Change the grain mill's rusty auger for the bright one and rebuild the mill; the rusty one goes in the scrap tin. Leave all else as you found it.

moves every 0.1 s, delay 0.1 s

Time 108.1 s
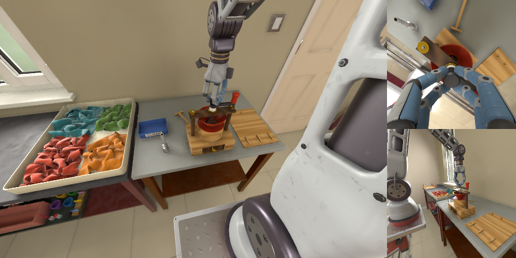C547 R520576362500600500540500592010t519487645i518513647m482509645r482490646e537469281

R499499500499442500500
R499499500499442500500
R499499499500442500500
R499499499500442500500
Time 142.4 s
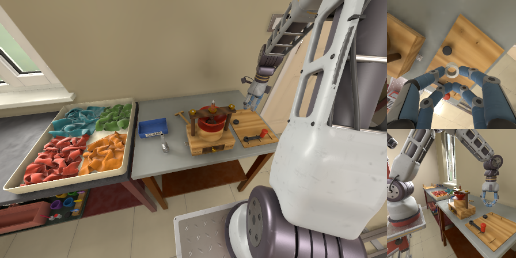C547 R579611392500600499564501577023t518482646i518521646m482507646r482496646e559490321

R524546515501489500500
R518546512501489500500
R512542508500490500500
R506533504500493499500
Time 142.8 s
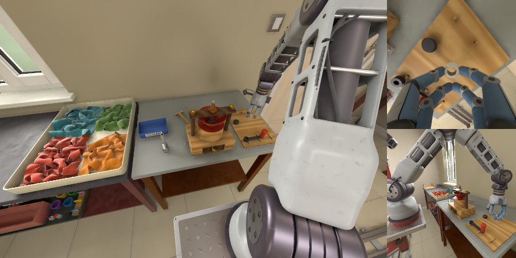C547 R586628397499600500553500585023t518482646i518521646m482507646r482496646e565500330

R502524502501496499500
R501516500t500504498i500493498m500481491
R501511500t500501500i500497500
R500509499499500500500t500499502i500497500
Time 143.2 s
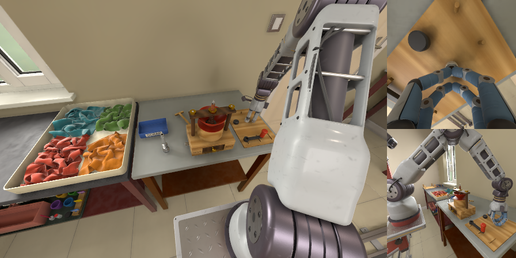C547 R588636398500600501548499588000t518494641i518506640m482506646r482496647e567506335

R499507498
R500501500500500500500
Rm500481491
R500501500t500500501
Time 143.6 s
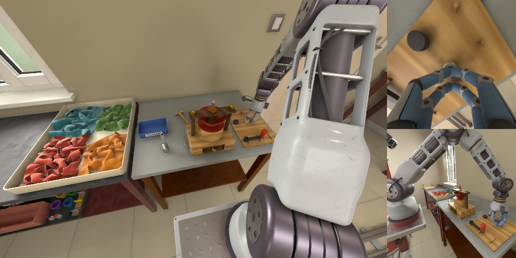C547 R588636398499600501548499588000t518493642i518506641m482506646r482496647e568506335

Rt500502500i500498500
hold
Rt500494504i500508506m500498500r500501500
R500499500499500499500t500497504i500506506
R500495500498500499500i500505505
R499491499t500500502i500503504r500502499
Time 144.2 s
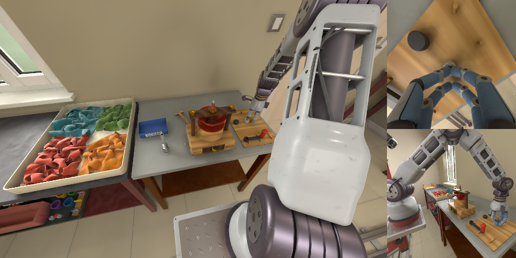C547 R588635398500600501548499588000t518492645i518506644m482507648r482494648e568506335

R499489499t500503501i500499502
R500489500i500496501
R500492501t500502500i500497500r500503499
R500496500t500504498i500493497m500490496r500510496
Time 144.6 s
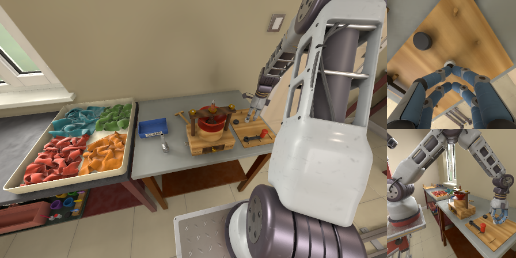C547 R588631398500600500548500588000t518494647i518508647m482507648r482494648e567504334

Rt500509495i500487493m500484492r500516492
Rt500512494i500483491m500480490r500519490
Rt500511495m500481490
R500498500500502500500t500507496i500488493m500485492r500514492
R500495500500504500500t500495499i500501498m500500497r500500497
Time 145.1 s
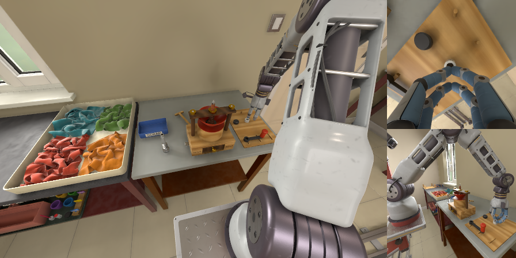C547 R588630398500600500548500588000t518495646i518506646m482505647r482495647e567503333

R499489499500509500500t500484500i500514500m500515499r500485499
R497483498500515500500t500482501i500518501m500519500r500481500
R493475496500523500500i500516502r500484501
R489469493500531500500
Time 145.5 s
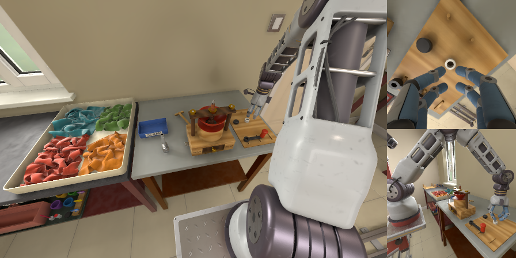C547 R587625397500600500562500579024t518479646i518519646m482519646r482481646e566501331

R483464489500537500500t500499500m500503500
R478462485500542500500i500501500
R473461482500545500500m500499500
R469462479500546500500t500501500i500499500r500501500
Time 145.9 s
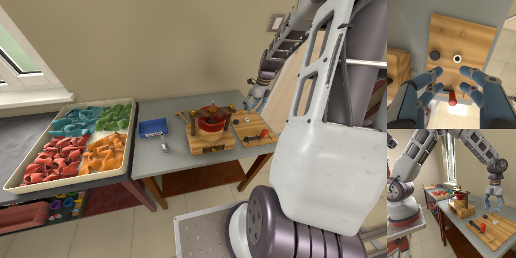C547 R578608391500600500596500526032t518476646i518524647m482524646r482476647e558488319

R466463477500547500500
R465465476500547500500
R464466475500547500500
R463467474499547500500
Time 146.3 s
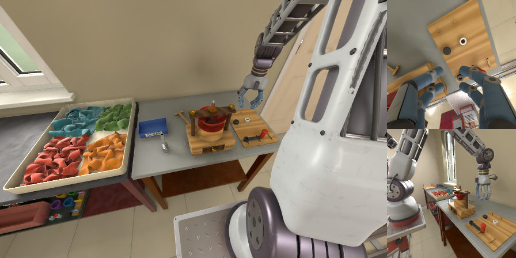C547 R565595383500600501595500468030t518477646i518523647m482523646r482477646e552480308

R463470475499546500500
R465473477500545500500
R469477480500541501500
R474483482500536501500
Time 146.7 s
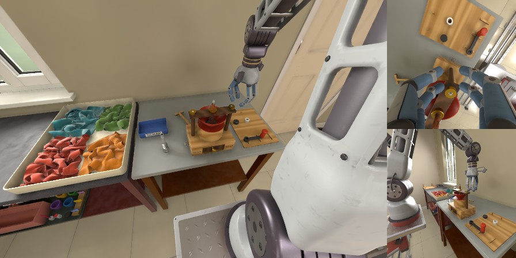C547 R548581371500600501550500414030t518477646i518523647m482523646r482477646e544471290

R481490487500529500500
R488495491500521500500
R493500496499513501500
R497501498499507501500
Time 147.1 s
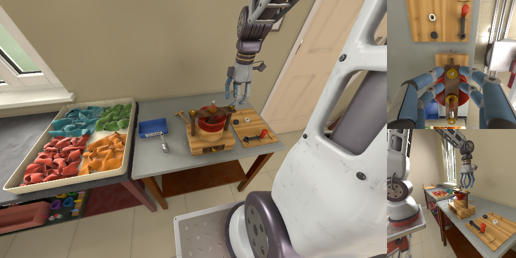C547 R543579367500600501522501402030t518477646i518523647m482523646r482477646e542470285

R499501499500503500500
hold
hold
R500500501
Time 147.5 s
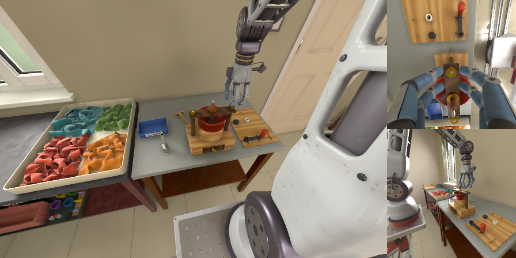C547 R542579367500600500518500402030t518477646i518523647m482523646r482477646e542470285

hold
hold
hold
R499503500500501500500t500503500i500496500m500497500r500504500
R499508500t500505500i500495500m500495500r500505500
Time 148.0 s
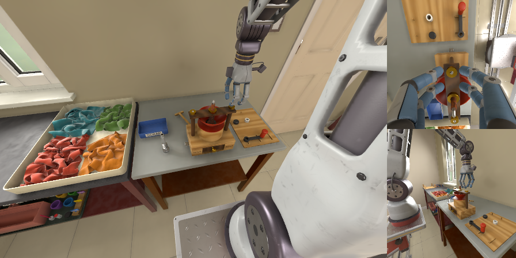C547 R542579367500600500518500402030t518477646i518523647m482523646r482477646e542470285

R500515500i500495500
R500518500t500505500i500495500m500495500r500505500
R500516500t500504500i500495500m500495500r500505500
R500511500t500504500i500495500m500495500r500505500
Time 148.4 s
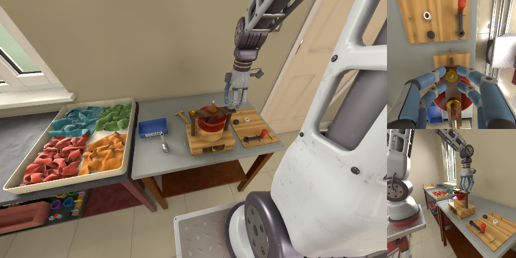C547 R542585367500600500517500401018t518483646i518517647m482518646r482483647e542471288

R500505500t500504500i500495500m500495500r500505500
R500502500t500504500i500495500m500495500r500505500
Rt500504500i500495500m500495500r500505500
Rt500504500i500495500m500495500r500505500
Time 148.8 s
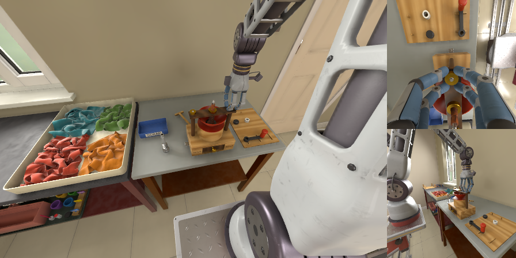C547 R542587367500600500517500401007t518488646i518511647m482512647r482489647e542471289

Rt500504500i500494500m500495500r500505500
Rt500505500i500494499m500495500r500505500
R500500500500498500500t500505500m500496500
R500500500499487500500t500505498i500491496m500492497r500508497
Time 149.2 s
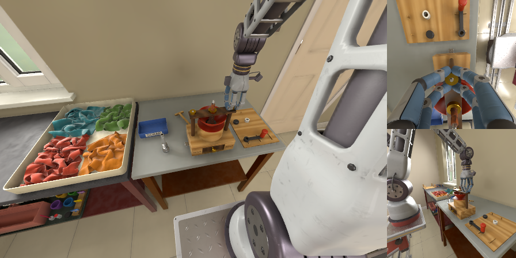C547 R542587367500600500518500402000t518493647i518507647m482507647r482493647e542471289

R499500500499473500500t500510495i500483492m500485492r500516492
R499500500500458500500t500510495i500482492m500484492r500517492
R500500500500448500500
R500500500500443500500t500511495i500481491m500484492r500518491
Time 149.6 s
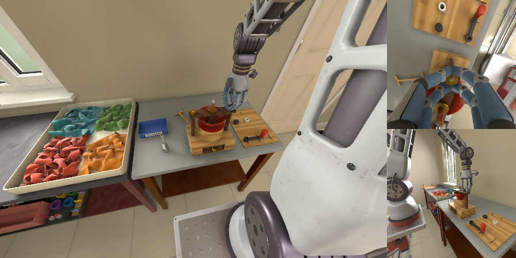C547 R542587367500600500558500419000t519495646i518506647m482505646r482494647e542471290

R499500500500442501500t500509495i500484492m500486493r500516492
R499499500500442501500
R500499500500442500500t499507497r500512494
R500499500500442500500t499507497i500483492m500486494r500514493
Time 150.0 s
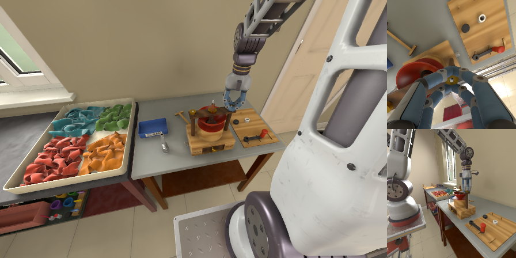C547 R542587367500600500599500488000t520498644i518504646m482503645r482497646e542471290

R499499501500442500500t499508496i500482490m500485492r500516491
R499499501500442500500t499509495i500480489m500483491r500518490
R499499500500442500500
R499499500500442500500
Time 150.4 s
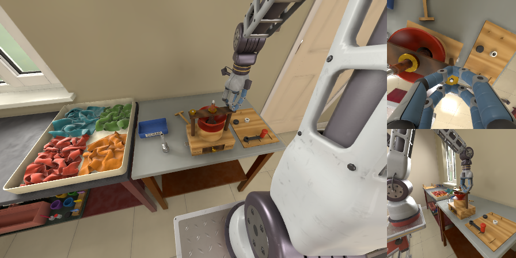C547 R542587367500600500576499565000t519498645i518504647m482502645r482497646e542471289

R499499500499441500500i500479489
R499499500499441500500
R499499500499442501500
R499499500500442501500
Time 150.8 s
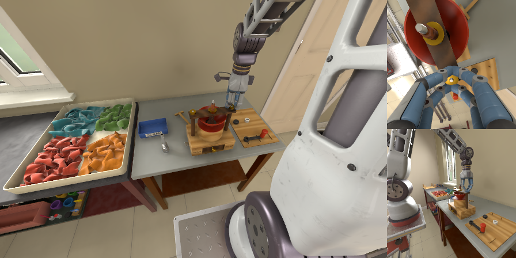C547 R542587367501600500502500600000t519498645i518505647m482502645r482497646e542471289

R499500500500442500500
R499500500500442500500
R499499500499442500500
R499499500499442500500t499510495
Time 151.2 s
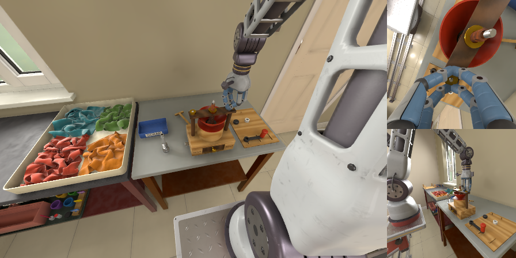C547 R542587367500600500427500568000t519498645i518504647m482502645r482496646e542471289

R499500500500442500500
R500500499500442500500r500520489
R500499500500442500500
R500500500499442500500
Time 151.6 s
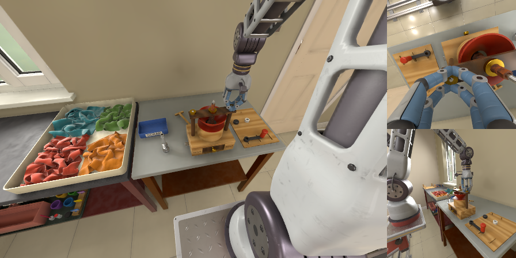C547 R542587367500600500400500492000t520498645i518504647m482502645r482495646e542471289

R500500500500442500500t499508496i500482491m500486493r500518491
R500500500500442500500t499507497i500484492m500488494r500516492
R500500500500443500500t499508496i500482490m500486493r500518491
R500500501499449500500t499509495i500480489m500485492r500519490
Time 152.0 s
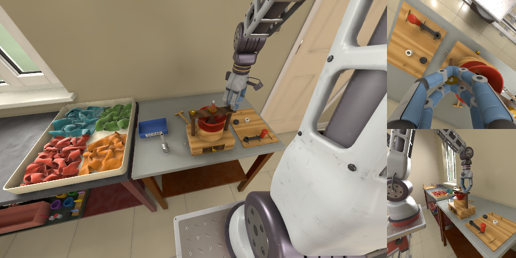C547 R542587367500600500439500421000t520498645i518504647m482502645r482495647e542471289

R500500501500459500500t499510495i500479488m500484491r500520489
R500500501500476500500t499509495i500481489m500485492r500518490
R500500500500491500500t499510495i500479488m500484491r500520489
R500500500500498500500t499508496i500482490m500486493r500517491
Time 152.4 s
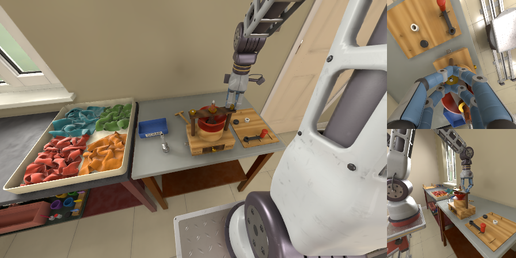C547 R542587367500600500484500401000t520498645i518504647m482502645r482496646e542471290

Rt499509496i500480489m500484492r500519490
Rt499506497i500485492m500489494r500514493
hold
R500500501500502500500t499501499i500491495m500495497r500508496
R500500501500505500500t499493501i500502498m500505500r500497499
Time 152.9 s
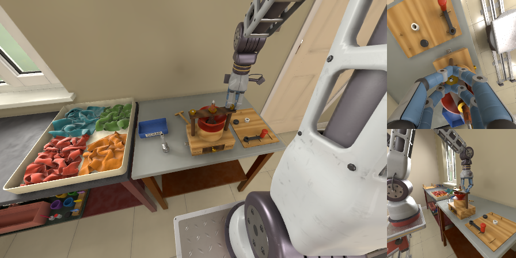C547 R542587367500600500484500401000t520498645i518504647m482502645r482496646e542471289

R500500501500511500500t499487501i500510499m500513501r500489500
R500499500500519500500t499487502i500512500m500514502r500487501
R499499500500534500500t499490501i500512501m500513502r500488501
R499499500500548500500t500497501i500508501m500506501r500495501
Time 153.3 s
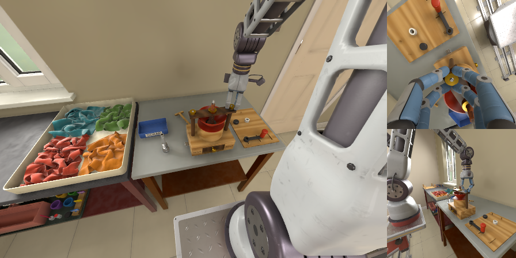C547 R542587367500600500463500407012t519486646i518513646m482514646r482486646e542471289

R500499500500556500500i500502500m500501500r500499500
R500499499500558500500t500501500i500498500r500501500
R500499500500558500500m500498500
R500499500500558500500r500501500
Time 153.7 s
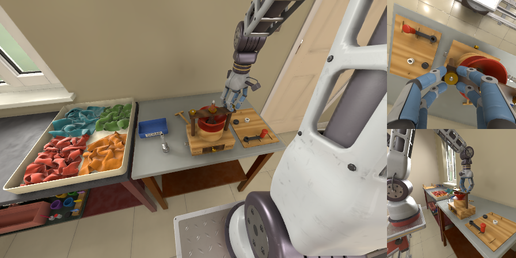C547 R542586367500600500412500452018t519484647i518517646m482517647r482483647e542471289

R500500500500558500500m500499500
R500500500500558499500
R500500500500558499500
R500500500500558500500
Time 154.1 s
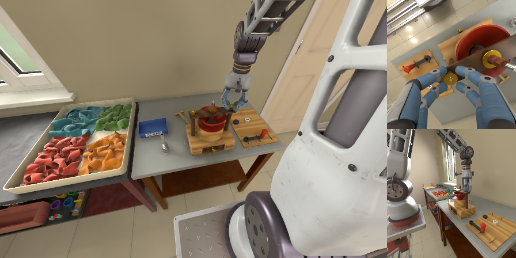C547 R542586367500600500409500542015t519484647i518515647m482516647r482484647e542471289

R500500500501558500500
R500500500501558500500
R500500500500558500500
R500500500500558500500
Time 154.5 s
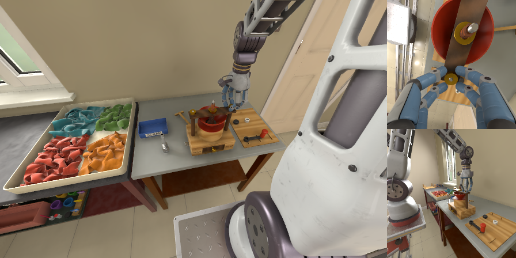C547 R542586367500600500461500592015t519484647i518515647m482516647r482484647e542471289

R500500500500558500500
R500500500500558500500
R500500500500558500500
R500500500500558500500
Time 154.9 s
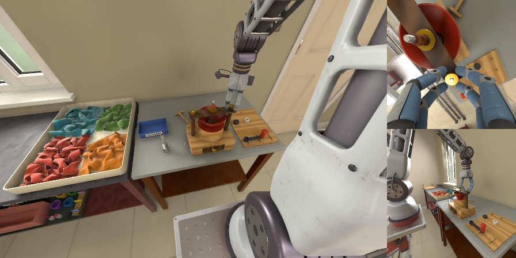C547 R542586367500600500551500586015t519484647i518515647m482516647r482484647e542471289

R500500500500558500500
R500500500500558499500
R500500500500558499500
R500500500501558500500
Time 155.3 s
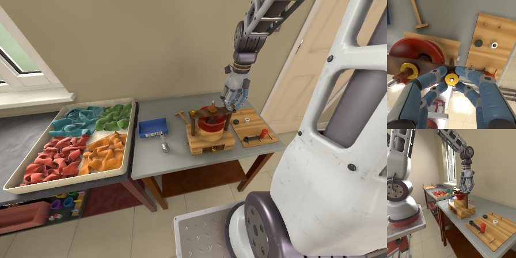C547 R542586367500600500596500530015t519484647i518515647m482516647r482484647e542471289

R500500500501558500500
R500500500500558500500
R500501500500557500500
R500501500500557500500
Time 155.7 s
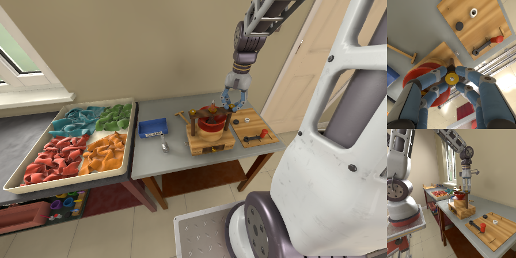C547 R542586367500600500586500449015t519484647i518515647m482516647r482484647e542471289

R500501500500554500500
R500501500500548500500
R500501500500530500500
R500501500500512500500
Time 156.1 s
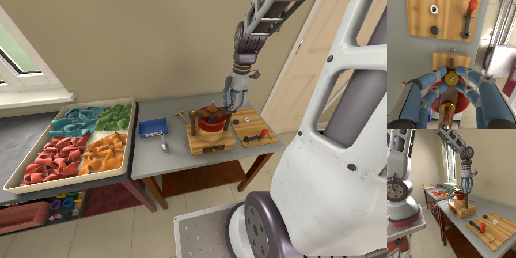C547 R542587367500600500527500404015t519484647i518515647m482516647r482484647e542471289

hold
hold
R500500500500498500500t500502500i500498500m500498500r500502500
R500499500500495500500t500505500i500495500m500494500r500505500
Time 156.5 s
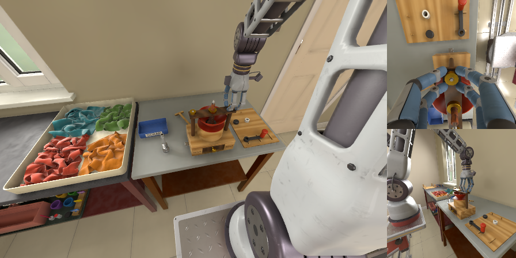C547 R542587367500600500516500401015t519484647i518515647m482516647r482484647e542471289

R500500500500489500500t500505500r500505500
R500500500500481500500t500505500i500495500m500494500r500505500
R500500500500466500500t500505500i500495500m500494500r500506500
R500500500500451500500t500505500i500500499m500494500r500505500
